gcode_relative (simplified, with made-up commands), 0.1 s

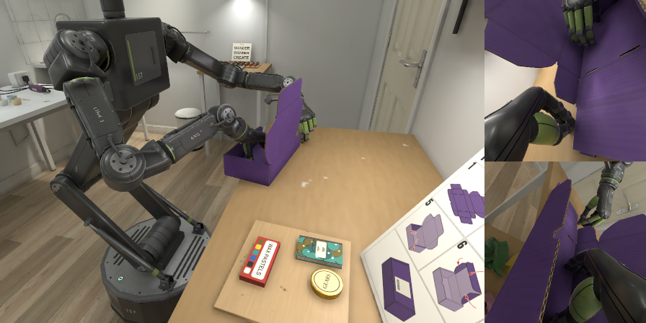R 493 -37 796, 40 -15 -90, 43 90 5, 81, tips 11 -3 124, 18 93 126, 4 94 125, -13 94 122, -28 96 107. L 601 195 796, 30 -11 -95, -30 93 -21, 0, tips 15 -45 123, 23 -50 125, 6 -50 124, -10 -40 63, -21 -39 57. Base. Camera 636 -812 1241, -24 84 -48, 97 26 -1

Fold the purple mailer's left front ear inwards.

T1 G91 G1 X-1.4 Y0.4 Z-0.1 A0.0 B0.1 C1.3 S78.0
T2 G91 G1 X-7.1 Y2.8 Z-0.5 A0.0 B-0.2 C1.3 S0.6
T2 M100 (thumb) 0.0 -0.9 -0.6
T2 M100 (ring) 0.0 0.0 -0.9
